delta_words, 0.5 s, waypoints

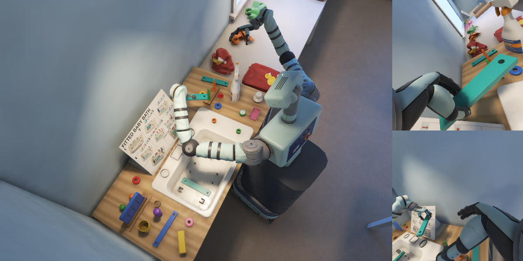R 156 1136 1168, -36 47 -80, -91 0 41, 81, tips 12 -9 103, 18 88 104, 3 89 106. L -165 1280 903, 1 100 0, 3 0 -100, 31, tips 13 -16 104, 17 -59 106, 4 -59 105. Base. Camera 1597, -7 88 47, 100 8 0

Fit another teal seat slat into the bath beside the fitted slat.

R right 0 tipaway 0t500500500i500500500m500500500 L right 0 close 15t501483496i500511498m500507498 B502484576
